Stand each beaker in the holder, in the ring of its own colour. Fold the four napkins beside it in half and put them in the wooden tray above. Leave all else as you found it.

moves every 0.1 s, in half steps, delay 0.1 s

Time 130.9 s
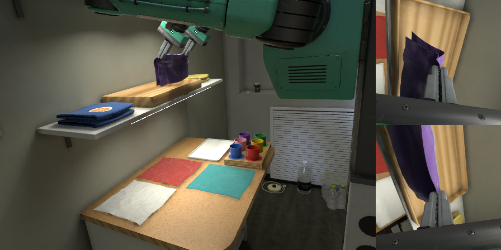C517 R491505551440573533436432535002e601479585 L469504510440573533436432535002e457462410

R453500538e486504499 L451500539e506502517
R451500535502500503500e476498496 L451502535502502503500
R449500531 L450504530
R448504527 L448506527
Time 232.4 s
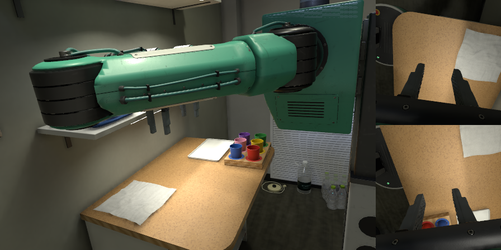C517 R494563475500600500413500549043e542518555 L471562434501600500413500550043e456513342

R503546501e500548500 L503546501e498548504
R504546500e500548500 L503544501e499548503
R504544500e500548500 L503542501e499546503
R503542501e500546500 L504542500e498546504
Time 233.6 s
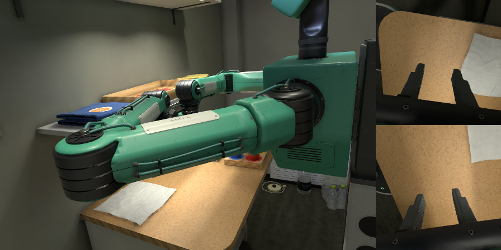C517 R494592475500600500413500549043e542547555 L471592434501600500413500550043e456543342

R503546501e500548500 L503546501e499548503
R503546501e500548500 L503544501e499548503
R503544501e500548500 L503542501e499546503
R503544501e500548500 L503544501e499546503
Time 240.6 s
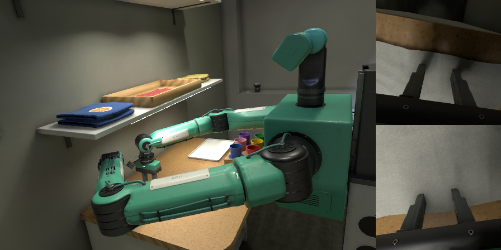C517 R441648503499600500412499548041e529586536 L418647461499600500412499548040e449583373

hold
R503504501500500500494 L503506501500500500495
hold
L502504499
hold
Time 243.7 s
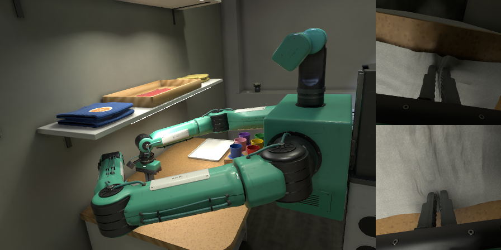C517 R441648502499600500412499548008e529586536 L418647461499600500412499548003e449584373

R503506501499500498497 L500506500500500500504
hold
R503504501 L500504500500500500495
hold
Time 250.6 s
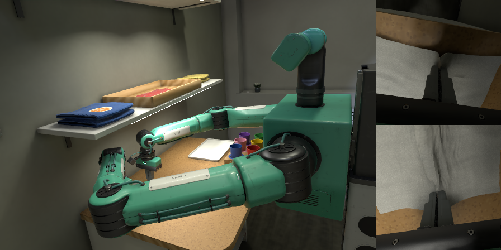C517 R441641502492600504412491547002e530582540 L418640461492600504413491548002e449581370

R503468501509500518500 L503468501510500517500
R504468500510500520500 L503468501510500520500
R504468500512500521500 L503468501510500520500
R504468500511500522500 L504468500511500522500
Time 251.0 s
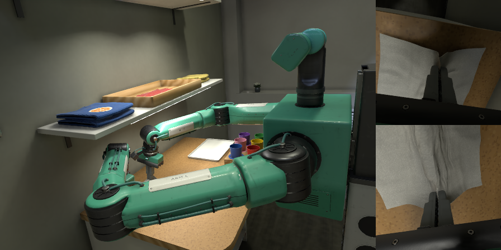C517 R441635502480597510414477546002e533578545 L418634461480598510414478547002e450579364

R504470500511500522500 L503468498512500521500
R503468501511500522500 L503468501512500521500
R503468501512500521500 L503468501511500522500e504490479
R504468500512500521500 L504466500512500523500e504488476
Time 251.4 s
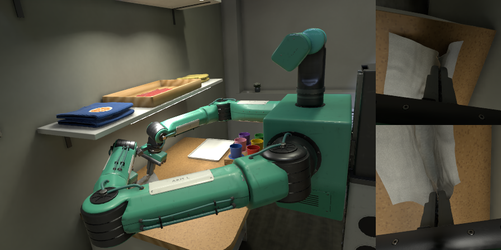C517 R441628502465592518419460543002e536574549 L419627461466592518419461544002e451577358

R504468500511500522500 L504466500512500523500
R504466500511500522500 L504468500511500522500
R504466500511500522500 L503466501511500522500
R504468500511502522500 L503466501512500521500
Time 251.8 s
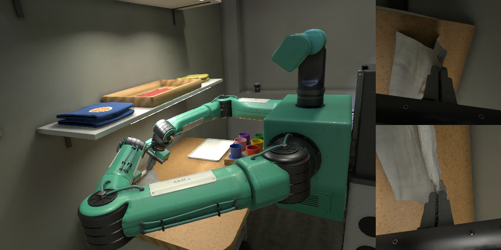C517 R441622502451583526426445539002e538571551 L419621461451583526427445540002e452575353

R504468500511502522500 L504468500511500519500
R504472500510500517500 L503472498509500518500
R504478500508500514500 L504478500507500515500
R503486501505500509500 L504484502505500511500
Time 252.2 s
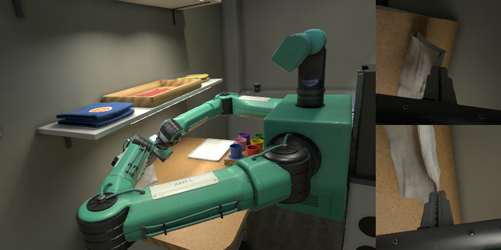C517 R442616502440574532435432535002e539569552 L419615461441574532435433535002e453575350

R503490501503500505500 L503490501
L503494501502500503500
hold
hold
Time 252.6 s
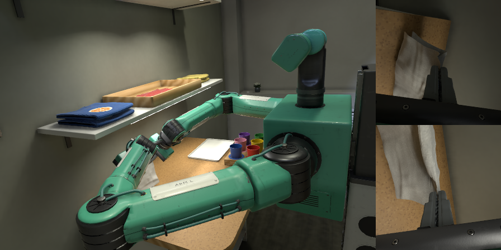C517 R442614502438571534437430534002e539568552 L420613461438571533438429534002e453576349

hold
hold
hold
hold
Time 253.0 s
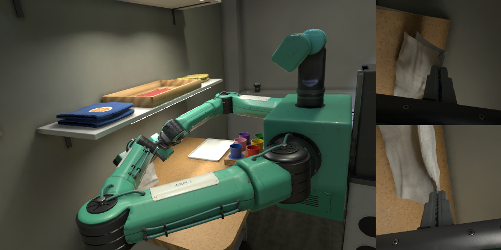C517 R442614502438571533437430534002e539568552 L420613461438571533438429534002e453576349

R507496503 L507498500
R512496504 L513496502
R522496505 L521494504
R530494507 L530494507
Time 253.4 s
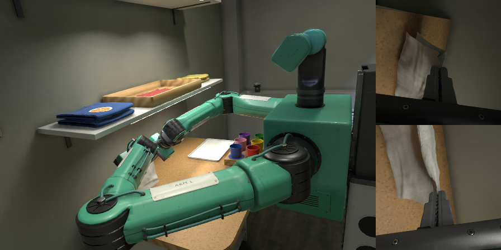C517 R443614502438571533437430534002e541568554 L421613461438571533438429534002e453576350

R541492510501500502500 L540492511
R549492512 L549490512
R557492512 L555490513
R560492515 L559490513e493492527
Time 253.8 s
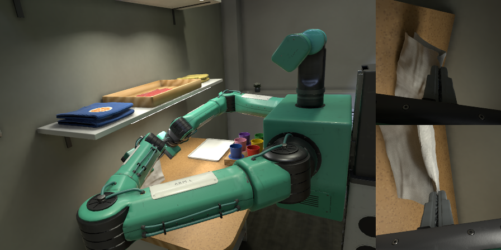C517 R452613504437570534438429533002e546567559 L430612463438571533438429534002e452575353

R563492515 L562490514
R562492514 L563490515499502498500
R562492514 L562494514
R563492515500502500500 L562492514500500500500
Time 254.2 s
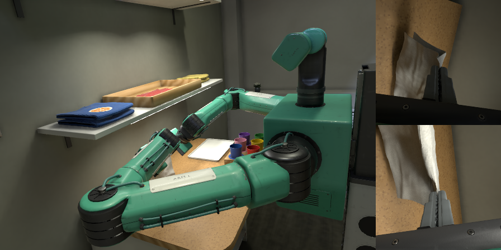C517 R465611507437570534438429533002e554566566 L442610466438571534438430534002e451574359

R563494515 L562492514
R562494514 L562494514
R562496514 L562496514
R562496514 L561496512e494492548
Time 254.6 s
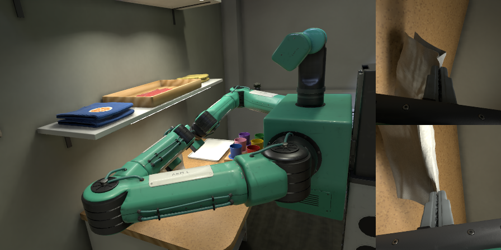C517 R478610510437570534438429534002e563565571 L455609469438571534438429534002e449574368

R562496514e542496523 L561496512
R561496512e541494522 L561496512
R557498510e538496519 L558496511
R553500510 L553498510
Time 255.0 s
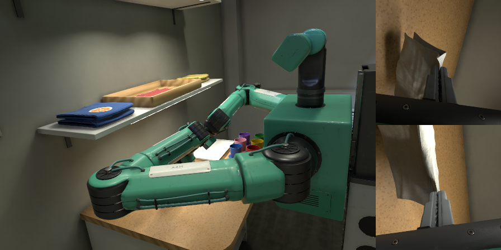C517 R491610513437570534439429534002e571565576 L468609472438571534438429534002e449572379

R543498509 L543498509
R534498505 L534498505
R523498503 L523498503
R514498501 L515498502
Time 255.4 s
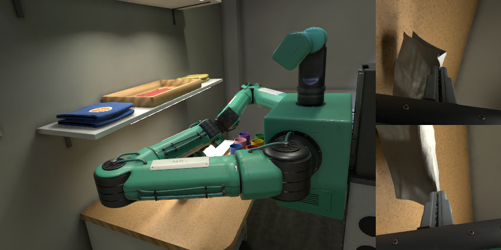C517 R499610515437570534438429534002e577565578 L477608474438571534438430534002e449572386

R507498500 L507498500
hold
hold
hold
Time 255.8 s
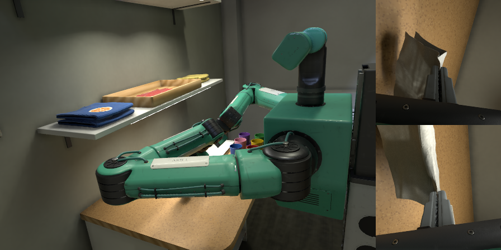C517 R500610515438570534438429534002e578565579 L478608474438571534438430534002e449573387

hold
hold
R501498497 L500498496
hold
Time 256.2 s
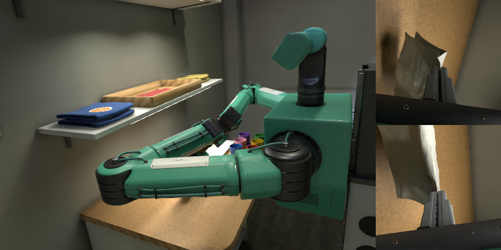C517 R500610515438570534438429534002e577565579 L478608474438571534438430534002e449573387

hold
hold
hold
R502496499 L500496500
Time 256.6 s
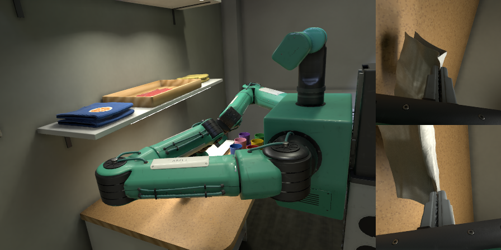C517 R500610515438570534438429534002e577565579 L478608473438571534438430534002e449573386

R502490499 L502490499
R502482499e500482500 L502482499e500488500
R502474499e501474502 L501474497e501478497
R501466497e501468502 L501466497e499468498
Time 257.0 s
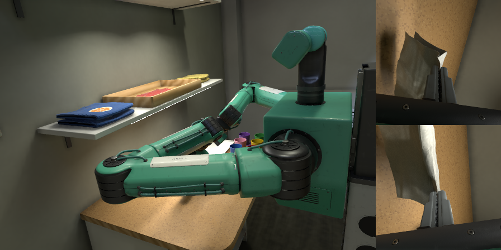C517 R500606515438570534438429534002e577561579 L477605474438571534438430534002e449570387

R502464499e500468500 L502462499e500468500
R500454500e500460500 L502454499e500460500
R502446499e500454500 L502448499e500452500
R503448498e500452500 L501448497e499452498
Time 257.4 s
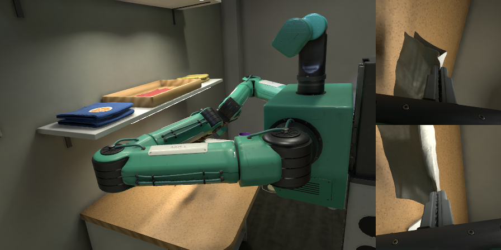C517 R500597515438570534438429534002e577553579 L477596474438571534438430534002e449561387

R502448499e500452500 L501448497e499454498
R502450499e500454500 L502452499e500454500
R502454499e501456502 L502454499e499456498
R502454499e500456500 L502452499e500456500
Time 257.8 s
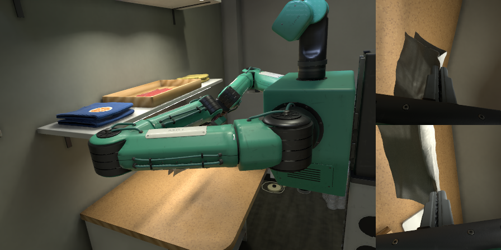C517 R500587515438570534438429534002e578542579 L477585474438571534438430534002e449551387

R502452499e500454500 L501452497e499456498
R502452499e501456502 L501454497e501456497
R502452499e501456502 L502454499e499456498
R502454499e500456500 L503452498e500456500
